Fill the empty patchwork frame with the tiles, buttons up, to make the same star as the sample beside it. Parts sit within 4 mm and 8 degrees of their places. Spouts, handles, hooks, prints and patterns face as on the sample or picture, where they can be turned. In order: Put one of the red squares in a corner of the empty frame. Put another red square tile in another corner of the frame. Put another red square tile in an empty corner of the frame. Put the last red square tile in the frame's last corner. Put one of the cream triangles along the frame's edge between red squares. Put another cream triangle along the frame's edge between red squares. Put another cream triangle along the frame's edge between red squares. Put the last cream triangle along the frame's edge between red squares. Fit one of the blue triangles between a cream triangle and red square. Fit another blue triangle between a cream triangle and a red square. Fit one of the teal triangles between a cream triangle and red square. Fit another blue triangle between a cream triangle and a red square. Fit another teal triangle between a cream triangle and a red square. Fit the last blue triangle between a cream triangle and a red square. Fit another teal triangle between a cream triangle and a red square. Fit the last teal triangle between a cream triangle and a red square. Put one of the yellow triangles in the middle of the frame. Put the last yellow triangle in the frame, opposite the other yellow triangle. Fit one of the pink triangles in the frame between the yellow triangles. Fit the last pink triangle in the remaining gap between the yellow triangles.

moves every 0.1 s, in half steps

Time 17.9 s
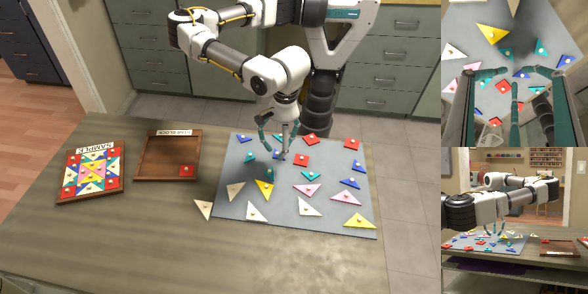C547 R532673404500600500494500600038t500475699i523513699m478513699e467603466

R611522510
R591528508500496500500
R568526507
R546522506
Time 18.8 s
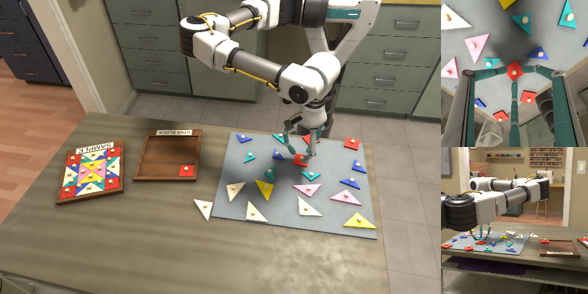C547 R548679406500600500492500600038t500475699i523513699m478513699e475604455

R503508501t500502500i498499500m501499500
R503516501t500507500i493497500m506496500
R503520501t500511501i490495501m509495501
R503518501t500511500i490495500m509495500
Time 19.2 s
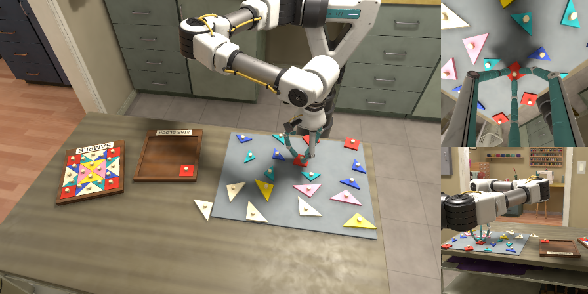C547 R548681406500600500492500600020t500485700i514509700m485509700e475605455

Rt500501500i498499500m501499500
Rt500505498i493496497m507496497
R503500501t500502500i498499500m502499500
Rt500503501i498498501m502499501
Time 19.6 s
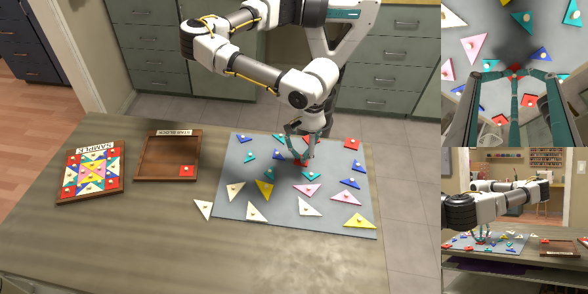C547 R548682406500600500492500600011t500489699i510506699m489506699e475605455

Rt500499500i500500501m500500501
Rt500505498i493496497m507496497
Rt500508497i490494496m510494496
hold
hold
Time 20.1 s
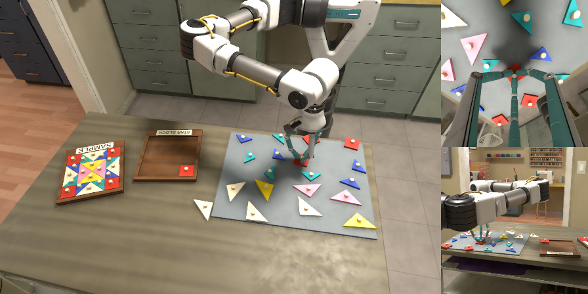C547 R548682406500600500492500600007t500491698i508505699m491505699e475606455

R503486501
R501472502
R496460501500498500500
R488456502500496500500
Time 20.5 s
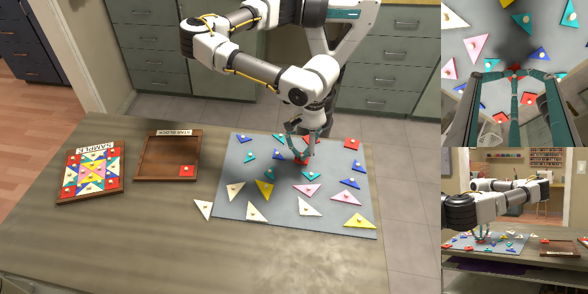C547 R548679406500600500492500600007t500491698i508505699m491505699e475604455

R466458501500494500500
R441464499500492500500
R409472498500492500500
R386480498500492500500
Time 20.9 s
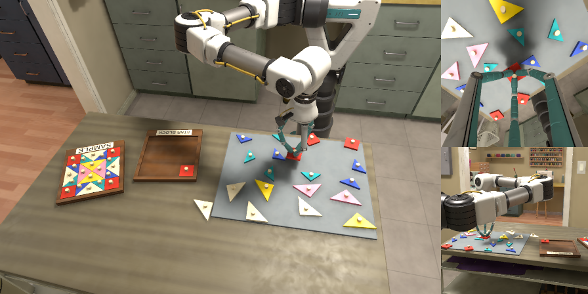C547 R540674405500600500488500599007t500491698i508505699m491505699e471603461

R366488496500490500500e440504579
R356494497500490500500
R351496496501490502500
R351496496501490502500
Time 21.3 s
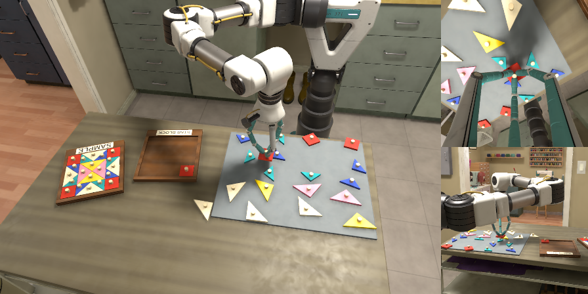C547 R517673404501600500482500598007t500491698i508505699m491505699e461604473

R351496494501490502500
R351498494501490502500
R349498495501492502500
R349498497500492500500e476506554
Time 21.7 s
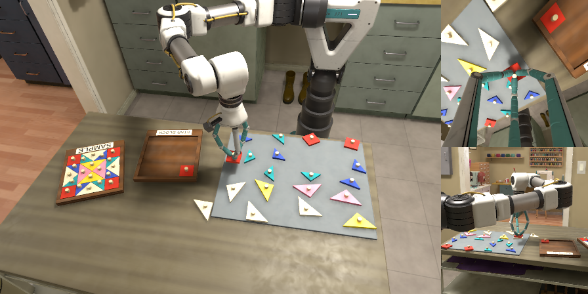C547 R493672403500600501477500597007t500491698i508505699m491505699e456606484

R349496497498490501500
R349496497498490501500
R351496496499490503500
R351498494501490502500
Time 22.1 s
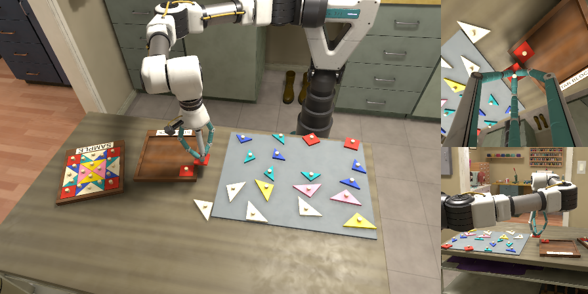C547 R468672402501600500472500596007t500491698i508505699m491505699e453607490

R351498494501490502500
R351498496501490502500
R360502498499490503500
R375506497499490503500
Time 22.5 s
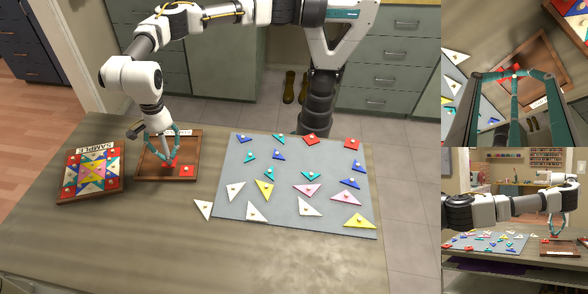C547 R444673402501600501467500594007t500491698i508505699m491505699e453607490

R396510498499492503500
R420510499499492503500
R446510501499494503500
R466506501
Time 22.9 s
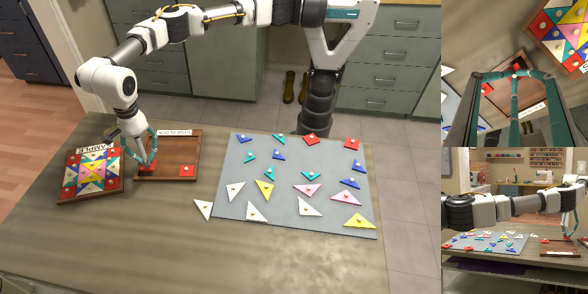C547 R428675401500600500463500593007t500491698i508505699m491505699e454608487

R484504501
hold
hold
hold
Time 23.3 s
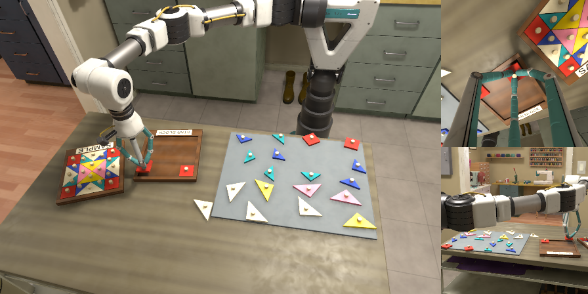C547 R426676401500600500462500592007t500491698i508505699m491505699e454608486

R503496503500498500500
hold
Ri491496497m509496497
hold
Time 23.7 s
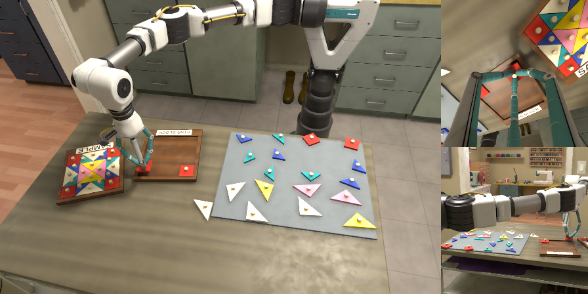C547 R426676401500600500461500592007t500491698i508505699m491506699e454608486

R503502501
R503510501500496500500
R504518501500494500500
R504522501
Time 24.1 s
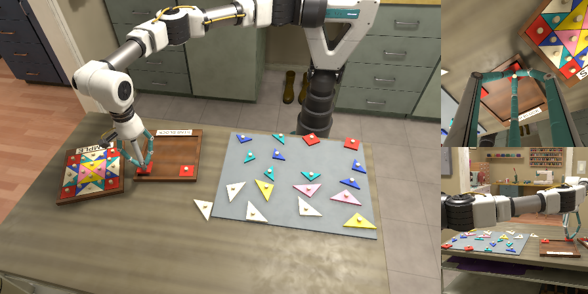C547 R426678401500600500459500591007t500491698i508505699m491506699e454609486

R503520501
R500514500
R500510500
R502506499
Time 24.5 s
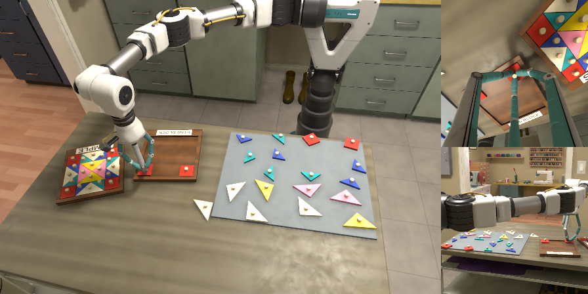C547 R426681401500600500459500591007t500491698i508505699m491506699e454610486

R502504499
hold
hold
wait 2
Rt500503499i496497498m505498498
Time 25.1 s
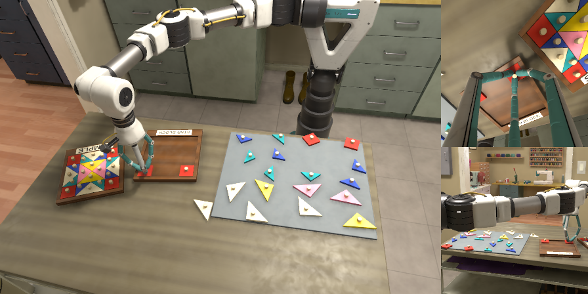C547 R425682400500600500459500591007t500491698i508505699m491506699e454611486

R503496501500498500500t500499500i499500500m500500501
Ri501501500m499500500
Rt500498500i501501500m499501500
Rt500498500i502501500m499501499
Rt500498500i502501500m499501500
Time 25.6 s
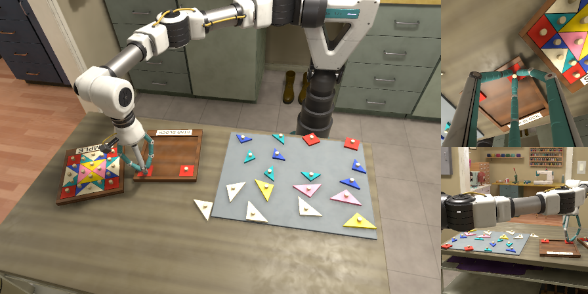C547 R425681400500600500458500591013t500488699i511507699m488507699e454611485

hold
Rt500498500i502501500
R503492503t500493500i506503500m495502500
R503480503t500488501i510505500m490505500
R508468504500502500500e503484497
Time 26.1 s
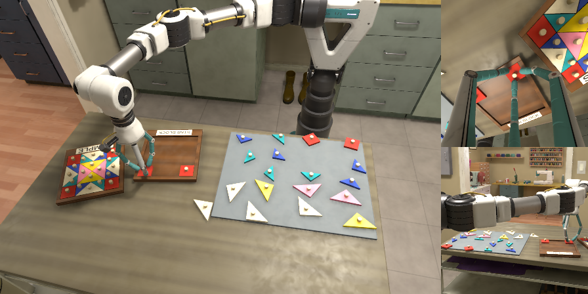C547 R425680400500600500458500591032t500477699i519511699m481511699e454610486

R512458504
R526458508i502501500
R546462512
R573470516
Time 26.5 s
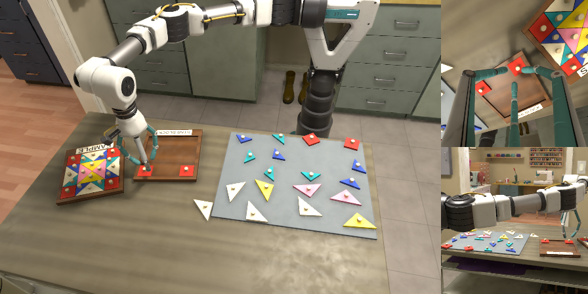C547 R430674401500600500459500591038t500475700i522513699m478513699e454607487

R600478522
R620484526
R632490530500500500500
R638494530
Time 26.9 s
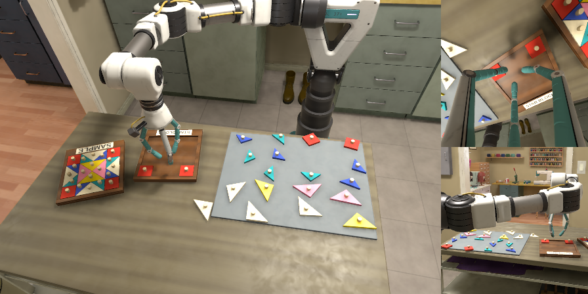C547 R448672405499600500459500591038t500475700i522513699m478513699e452607493

R643496531
R643498531
R643498531e498498507
R643496531
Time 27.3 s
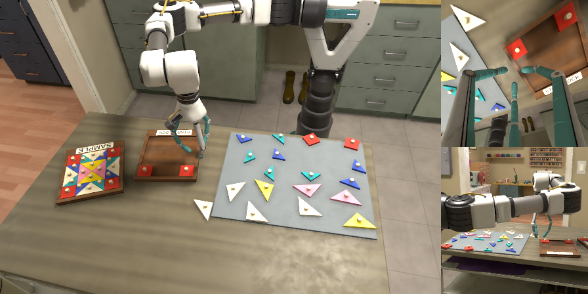C547 R471672409499600500459500591038t500475700i522513699m478513699e451607496

R643496531
R643498531
R643498531
R643498531
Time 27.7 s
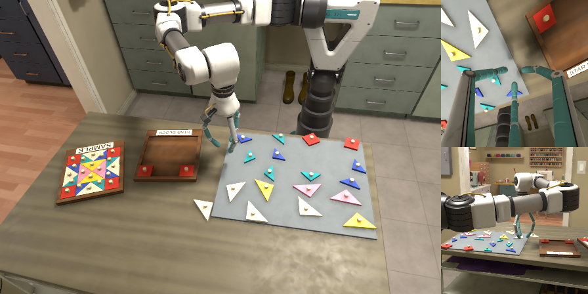C547 R494672414499600500459500591038t500475700i522513699m478513699e452606493

R643498531e516490459
R643498531
R641498531
R643498531
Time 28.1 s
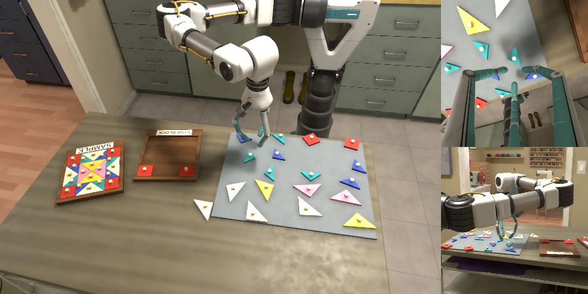C547 R516672418500600500459500591038t500475700i522513699m478513699e456604484

R643498531
R643498531
R643498531e553484419
R637504531e558486420
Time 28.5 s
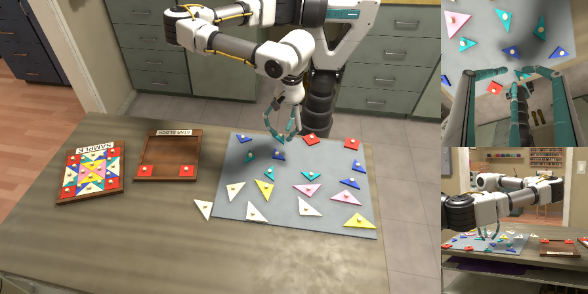C547 R539672423500600500459500591038t500475700i522513699m478513699e463602471

R627512528e561488423
R609522525
R589526521
R566526516
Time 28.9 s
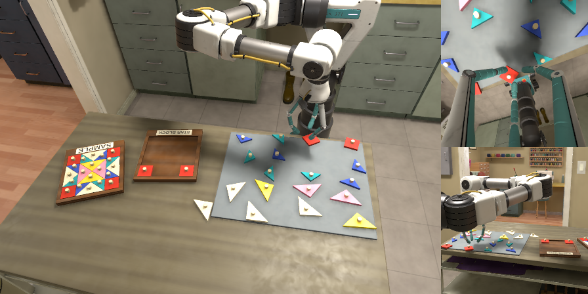C547 R556676426500600500459499591038t500475700i522513699m478513699e473601458

R546522512
R528516508
hold
hold
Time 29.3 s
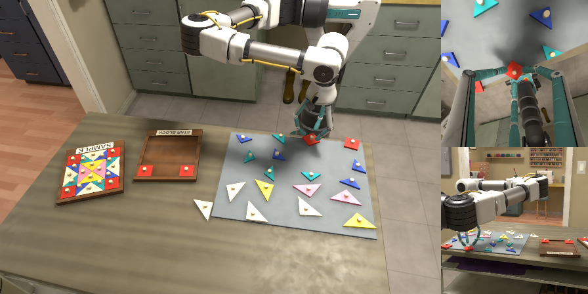C547 R560678428500600500459500591038t500475700i522513699m478513699e477602454

hold
hold
R503508501t500506500i496497500m504498500
R503518501t500511500i491494500m509495500
R503522501t500512500i490494500m510494500
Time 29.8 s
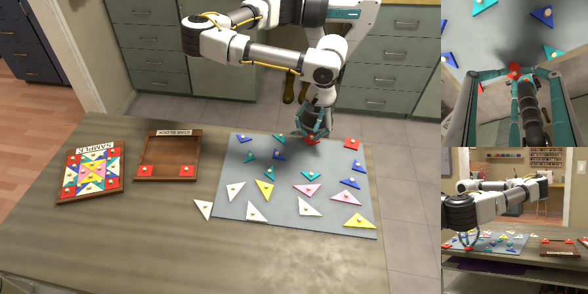C547 R561680428500600500459500591022t500484700i516509699m484509699e477603454

R503520501t500505500i491495500m509494500
Rt500505500i496498500m504498500
Rt500502500i499500500m501500500
Rt500506498i494497498m505497498
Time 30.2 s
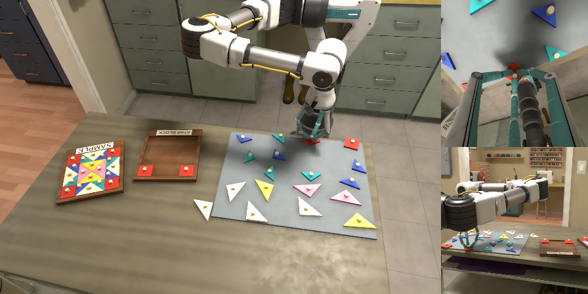C547 R561682427500600500459500591009t500490699i510506699m490506699e477604454

Rt500508497i490494496m510494496
hold
hold
R503486501t500507498
R501472502
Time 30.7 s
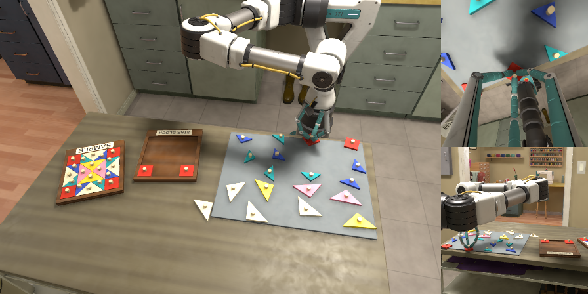C547 R561682428500600501459500591007t500491699i509505699m491505699e477604454

R496460501498502501500
R488456502498504501500
R469458502500508500500
R448464502500512500500
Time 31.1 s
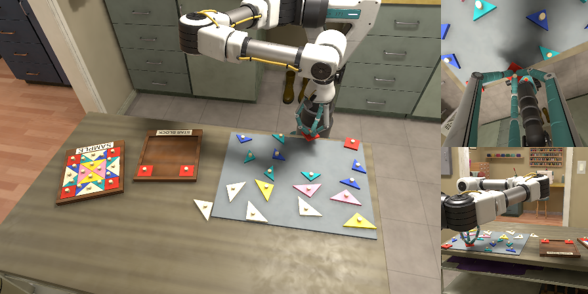C547 R558676427500600500460500592007t500491699i509505699m491505699e475601456

R419472504500514500500
R397480507500514500500e430504588
R378488507501514502500e421506606
R368494508501514502500
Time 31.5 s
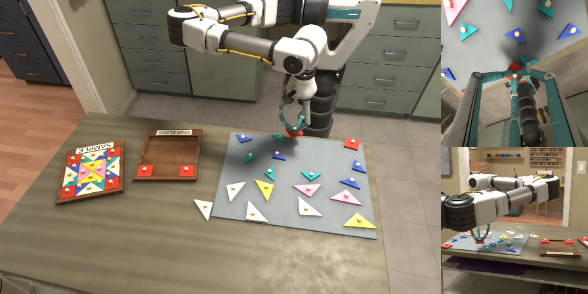C547 R543673428501600500468500595007t500491699i509505699m491505699e465601469

R365496507501514502500
R363498507501514502500
R363498507501514502500
R363498507501514502500
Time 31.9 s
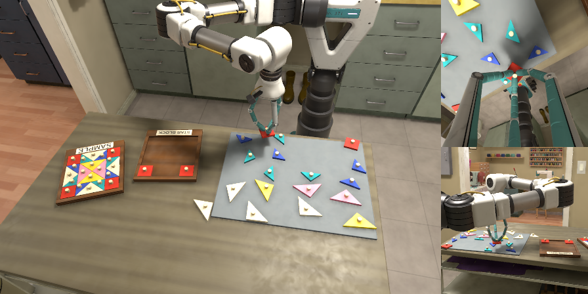C547 R521672429500600500475500597007t500491699i509505699m491505699e454604487

R363498507501514502500
R363498507501514502500
R363498507500514500500
R363498507500514500500i491494496m510496496e481512584
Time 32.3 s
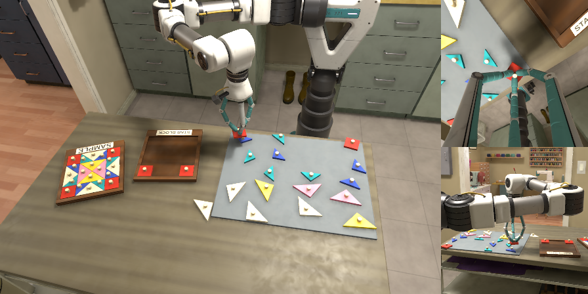C547 R498673430500600500483500599007t500491699i509505699m491505699e449608503

R363496507499514503500e487510576
R365496507499514503500e490508566
R373500506499514503500
R384508507501514502500
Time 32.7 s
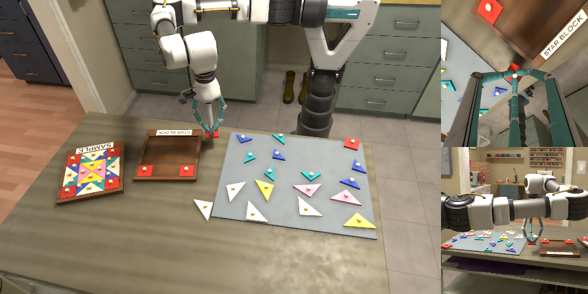C547 R476672430500600500491500600007t500491699i509505699m492506699e447609514

R403512505501514502500
R425512504501514502500
R451510504
R469506502498508501500
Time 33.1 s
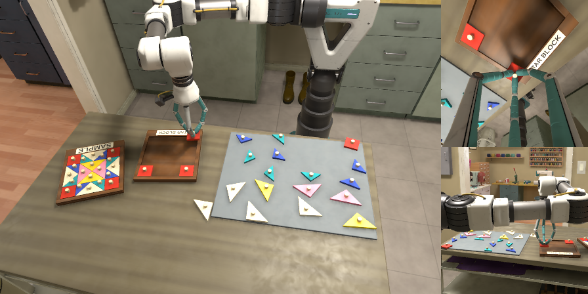C547 R462675431500600501498499600007t500491699i509505699m492506699e447611518

R484504501i490495496m508495497
hold
hold
hold
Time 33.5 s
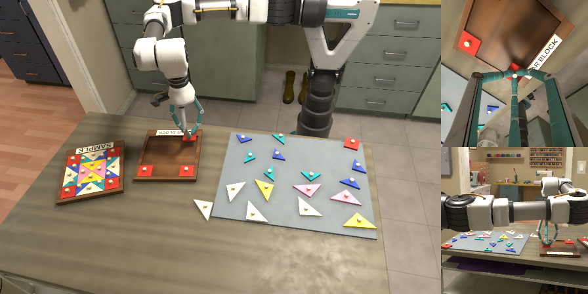C547 R460676431500600500500500600007t500491699i509506699m491505699e447611519

hold
R505506503501502502500
R505516503500504500500
R505522503
R503524503
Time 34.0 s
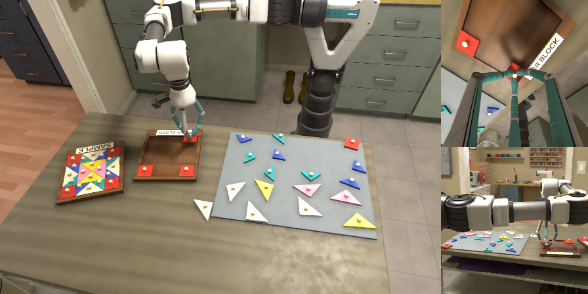C547 R460678431500600500501500600007t500491699i509506699m491505699e447611519

R503518503
R506514504
R506508504
R506506504
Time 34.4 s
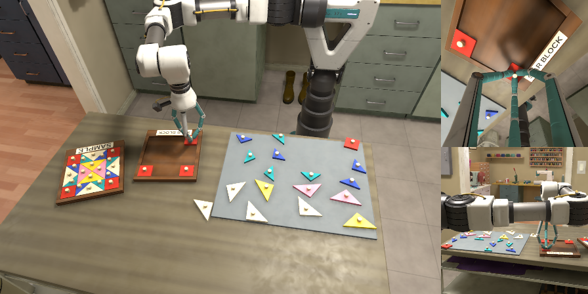C547 R460681431500600500502500600007t500491699i509506699m491505699e447612519

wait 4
Rt500503499i495497498m505498498
Rt500501500i499500500m500500501
Rt500499500i501501500m499500500
Rt500498500i501501500m499501500
Rt500498500i502501500m498501500
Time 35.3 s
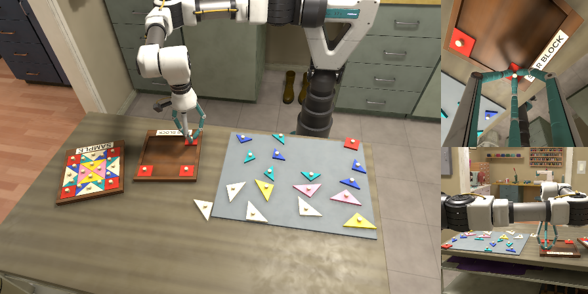C547 R460682432500600500502500600011t500489699i511506699m490506699e447612520

Rt500497500i502501500m497502500
Ri502501500
hold
R503492501t500495500i504502500m496502500
R503480501t500487500i509505500m491505500
R506468500t500489500i509505500
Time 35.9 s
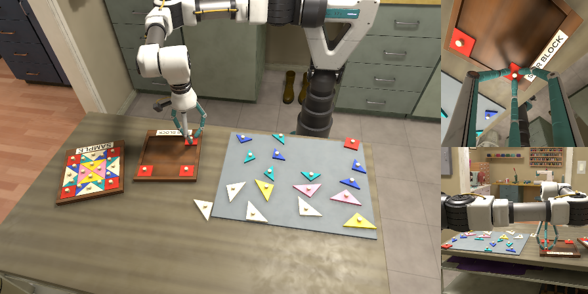C547 R460681432500600500502500600026t500480699i516510699m483510699e447612520

R513460500
R527458499
R549462496
R577468496
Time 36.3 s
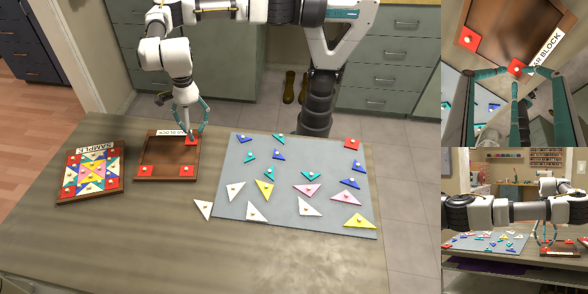C547 R464675431500600500502500600038t500474699i522513699m479513699e447611518

R605478493e502486468
R626486492e506484449
R642490491e509482438
R648494489
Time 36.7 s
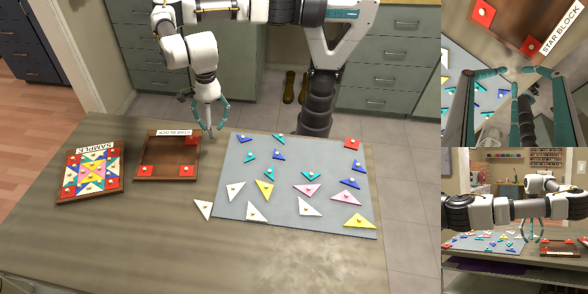C547 R482672430500600500502500600038t500474699i522513699m479513699e448608511

R651496490
R651498490
R651498492
R651498490e534482400
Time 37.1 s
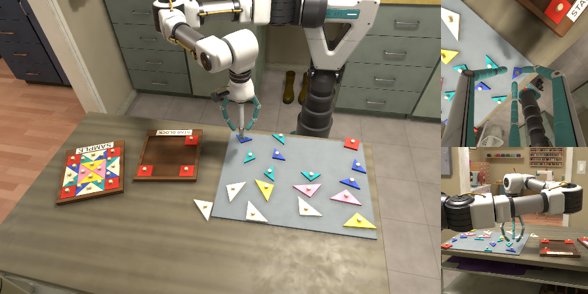C547 R506672428500600500502500600038t500474699i522513699m479513699e451606496

R652498490e541478396
R652498490
R651498492
R651498490
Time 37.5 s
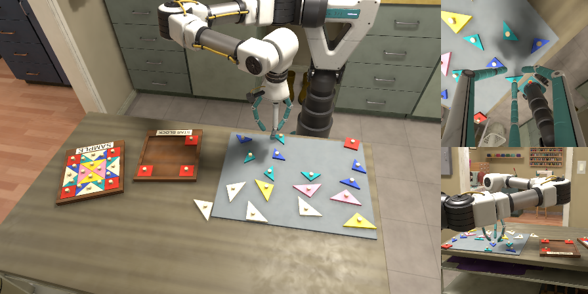C547 R530672426500600500502500600038t500474699i522513699m479513699e459602478

R651498490
R652498490e590484388
R652498490e594480395
R651498490
